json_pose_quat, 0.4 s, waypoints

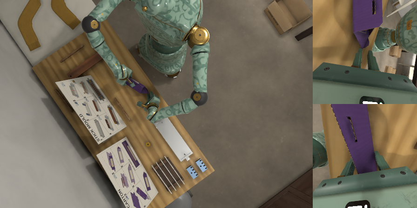R 481 29 23, -1 11 -99, 100 10 1, 55. L 466 208 44, -46 -50 -73, -87 9 48, 17. Base. Camera 559 317 1528, -5 -3 -100, -62 78 1
{"right": {"position": [0.481, 0.029, 0.023], "rotation": [0.040, -0.671, -0.739, -0.040], "gripper": 0.055}, "left": {"position": [0.466, 0.208, 0.044], "rotation": [0.364, 0.675, -0.642, 0.008], "gripper": 0.017}, "base": [0.000, 0.000, 0.000]}

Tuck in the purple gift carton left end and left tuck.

{"right": {"gripper": 0.040}, "left": {"position": [0.455, 0.219, 0.034], "rotation": [0.377, 0.762, -0.526, 0.014]}}
